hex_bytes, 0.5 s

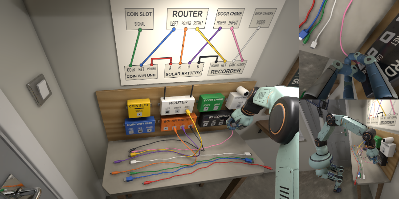R 466 560 539, -2 98 21, -13 -22 97, 12, tips 0 28 101, 7 2 144, -6 0 144. Base. Head -8 34. Camera 1428, 0 56 83, 100 0 0

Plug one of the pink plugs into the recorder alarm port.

7B381B7B07127FE7F8DCD8007FC7E378D8327B88807FF7B4800800800800800
